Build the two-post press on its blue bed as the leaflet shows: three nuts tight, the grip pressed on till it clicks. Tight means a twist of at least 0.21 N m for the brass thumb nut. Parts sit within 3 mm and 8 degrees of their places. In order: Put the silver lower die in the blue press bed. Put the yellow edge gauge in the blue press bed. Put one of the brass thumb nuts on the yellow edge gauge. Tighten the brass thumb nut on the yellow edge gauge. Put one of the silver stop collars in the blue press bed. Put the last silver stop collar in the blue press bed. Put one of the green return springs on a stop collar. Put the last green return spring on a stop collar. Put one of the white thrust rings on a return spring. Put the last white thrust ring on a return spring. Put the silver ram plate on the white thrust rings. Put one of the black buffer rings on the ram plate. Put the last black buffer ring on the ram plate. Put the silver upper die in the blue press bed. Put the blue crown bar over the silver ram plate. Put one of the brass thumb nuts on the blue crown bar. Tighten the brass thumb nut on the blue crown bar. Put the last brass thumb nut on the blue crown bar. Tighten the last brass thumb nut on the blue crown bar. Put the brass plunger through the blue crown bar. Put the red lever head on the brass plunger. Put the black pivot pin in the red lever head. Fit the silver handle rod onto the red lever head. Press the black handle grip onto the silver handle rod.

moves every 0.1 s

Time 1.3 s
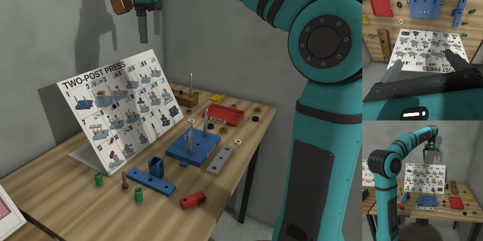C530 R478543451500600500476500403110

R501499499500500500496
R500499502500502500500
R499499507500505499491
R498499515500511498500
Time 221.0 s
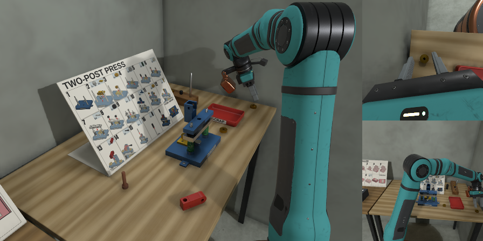C530 R585618506547588489477500403046

hold
R501500499500501499500
hold
hold
R500499499
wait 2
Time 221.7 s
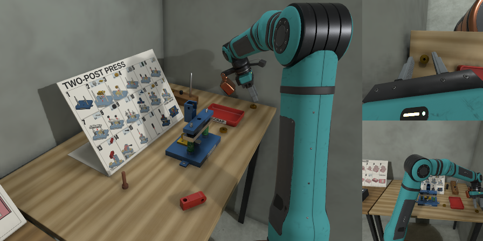C530 R585619506548587488476500403046

hold
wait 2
R501510499
R501521499
R501528499
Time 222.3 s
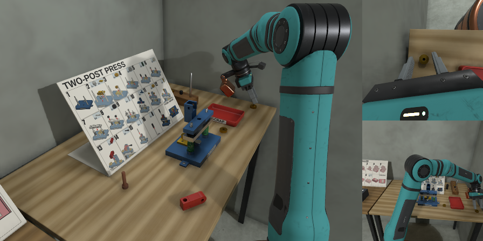C530 R585623506548587488475500403046

R500527499
R500519498
R500510499500500500500
R501502499
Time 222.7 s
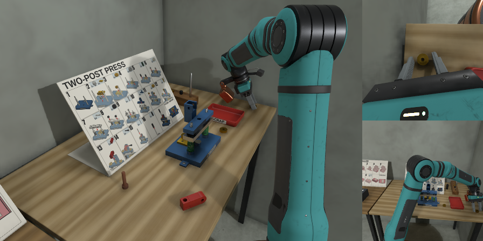C530 R585629506548587488475500403046

R501499499500500500460
R501498499500500500460
R501498499500500500460
R501499499500500500490
R500499499500500500490
R500499499500500500490
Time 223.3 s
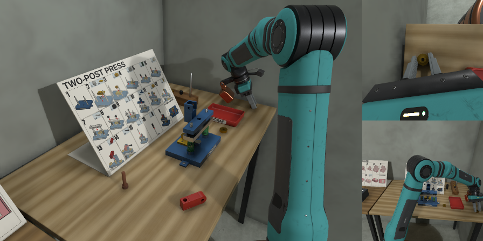C530 R585629506549587488475500403028

hold
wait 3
R501495499
R501491499500500501500
R499489499502500507500
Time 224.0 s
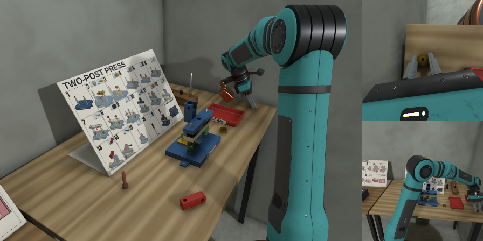C530 R585628506548587488476500403028

R497489498504500514500
R495490497505500520500
R493491496506500524500
R493492495506500525500
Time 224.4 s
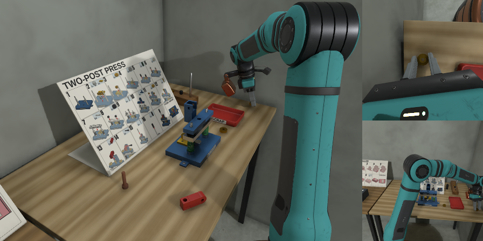C530 R583625506530595492476500403028

R491492494507500526500
R491493492507500526500
R491494491507500526500
R491495491506500526500
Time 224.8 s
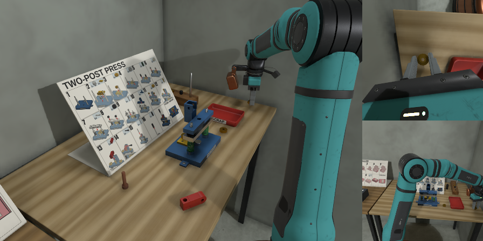C530 R580624503502600500476500403028

R491496490506500526500
R490496491506500526500
R491497490507500526500
R491497490507500526500
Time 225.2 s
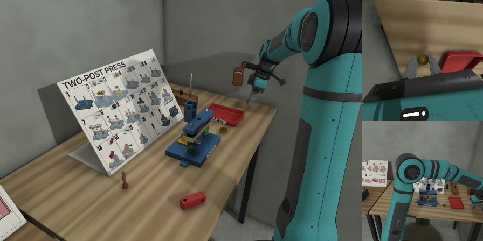C530 R577623501475597506476500403028

R491498490507500526500
R491498490506500526500
R492499491506500526500
R492500492506500526500
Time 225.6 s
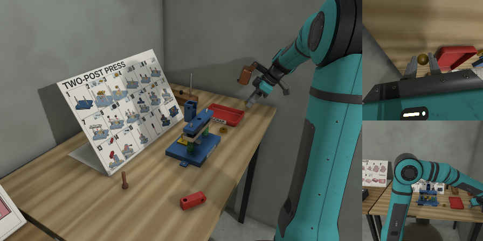C530 R574623498449585513476500403028

R493501492506500526500
R493502493506500526500
R495503494506500525500
R496505496506500522500
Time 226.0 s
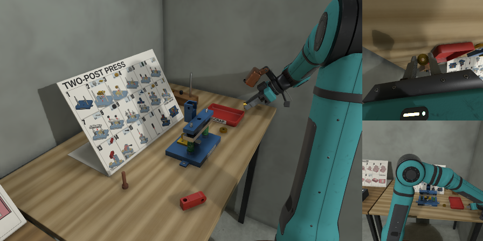C530 R572624496428567518476500403028

R498507498504500517500
R499506499
R500503499501500505500
hold
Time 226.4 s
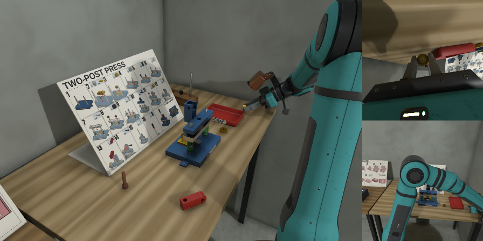C530 R571626496421558520476500403028

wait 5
R500500499
R500502499
R500504499
R500504499
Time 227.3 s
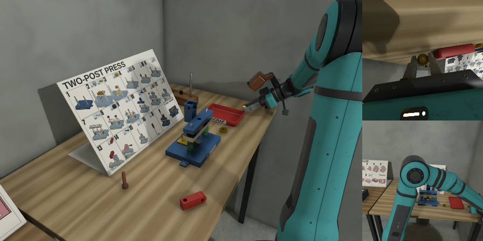C530 R571627496421557520476500403028

R501503499
hold
hold
hold
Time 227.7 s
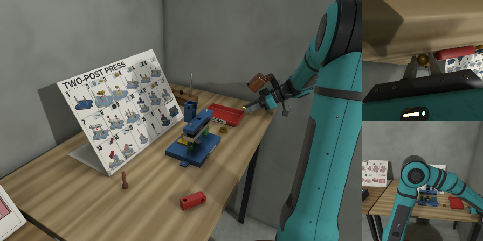C530 R571628496420557520476500403028

R500499499500500500515
R500499499500500500511
hold
hold
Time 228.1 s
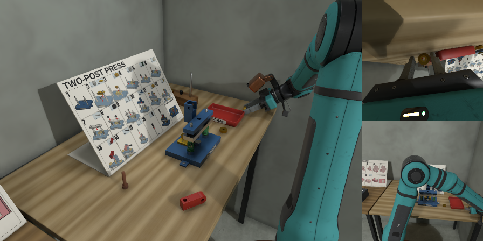C530 R571628496420557520476500403039

hold
hold
hold
R501492499
R501485499
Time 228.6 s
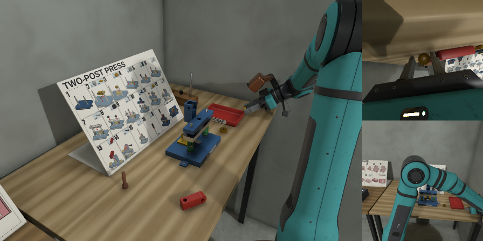C530 R571628496420557520476500403039

R501473499
R500467499500500499500
R501470499498500493500
R502479499497500485503
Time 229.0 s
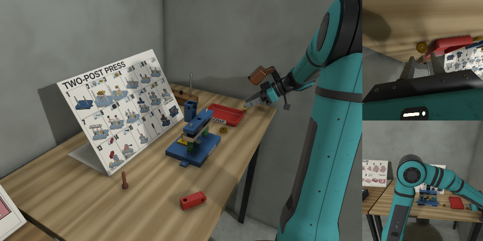C530 R571621496421558520476500403039

R503487499495500479500
R503491498495500476500
R503492498494500475496
R502493498494500475500
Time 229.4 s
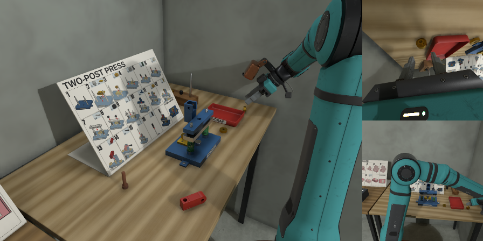C530 R572616496435574516476500403042

R501493499494500475500
R500493499495500475500
R499494499495500475500
R498495499495500475500
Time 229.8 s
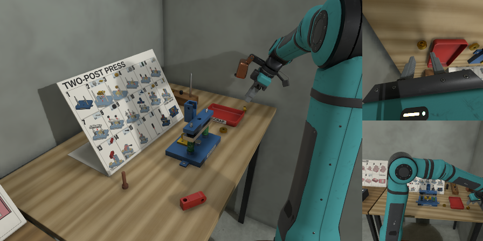C530 R572615496460591509476500403038

R497496499494500475500
R497497499494500475500
R496499499494500475500
R497501499495500475500
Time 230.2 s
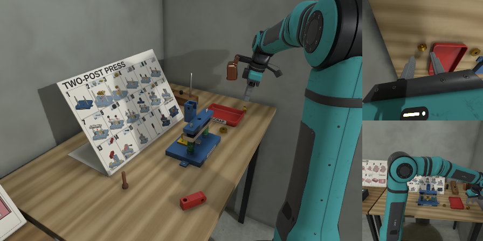C530 R570614495486599503476499403038

R498503499495500476500
R499504499495500476500
R500507499495500480500
R500508499497500485500
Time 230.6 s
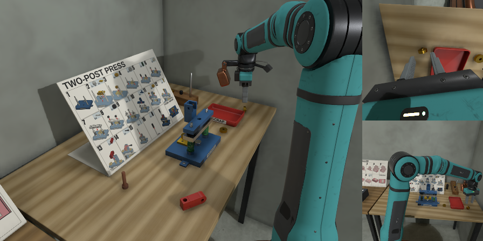C530 R570616495512599497476500403038

R501506499498500491500
hold
hold
hold
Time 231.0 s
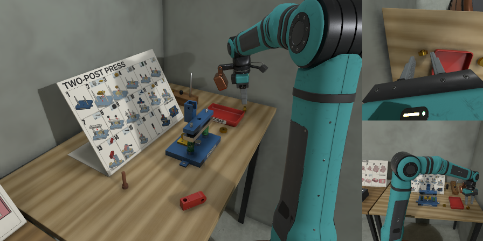C530 R570618495520598495476500403038

hold
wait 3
R501507498500499500500
R502515498500498500500
R502523498
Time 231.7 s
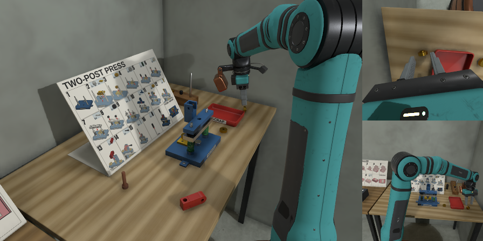C530 R570619495520598495476500403038

R502526499
R501524499
R501519499
R501511499
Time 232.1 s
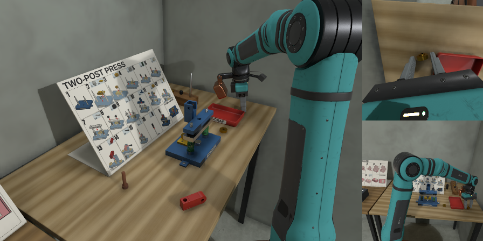C530 R570628495520598495477500403038

hold
hold
R500500499500500500462
hold
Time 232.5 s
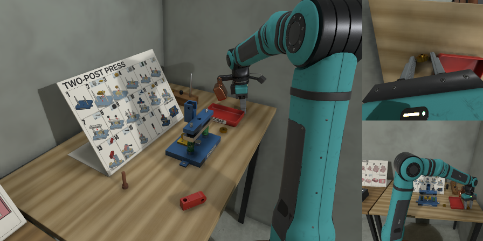C530 R570629495520598495477500403032

hold
hold
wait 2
R501490499
R501481499
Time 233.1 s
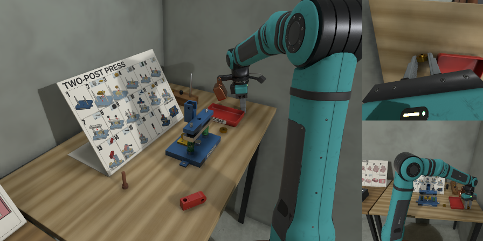C530 R570628495520598495478500403027

R501467499
R501459499
R500460499
R500468499
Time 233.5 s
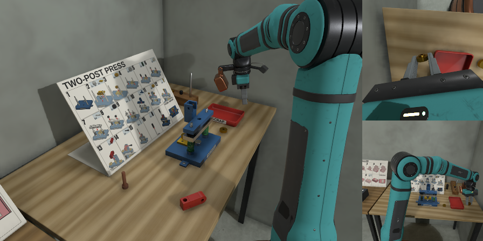C530 R570617495520598495478500403027

R500480499
hold
hold
hold
R501498499
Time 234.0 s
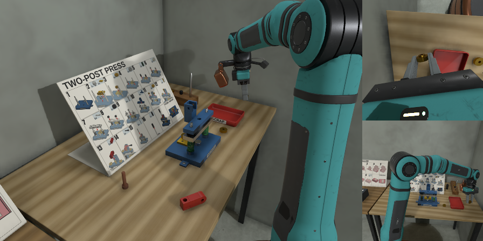C530 R570614495520598495477500403027

hold
R501497499
R498493496501500504500
R494487493502500508500
R488478486504500515500
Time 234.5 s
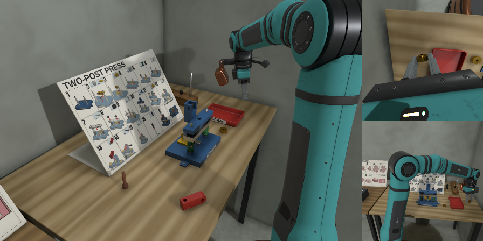C530 R569612494516599496478500403027

R482471481505500520500
R477467475505500524500
R474466472505500525500
R472468470506500526500
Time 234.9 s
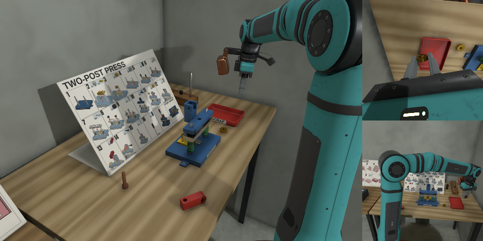C530 R562602487492600502478500403027

R472470468506500527500
R471472467506500527500
R470475465506500527500
R469477465506500527500
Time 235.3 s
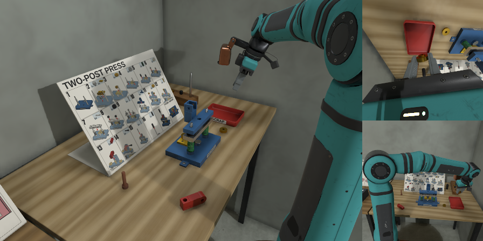C530 R554595478467594508478500403027

R468479463506500527500
R468480463506500527500
R469482462505500527500
R469484461505500527500
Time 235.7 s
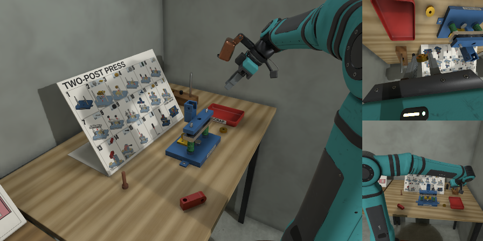C530 R542588466439578514478500403027

R469487461505500527500
R469489461506500527500
R469492461506500526500
R469495460506500526500
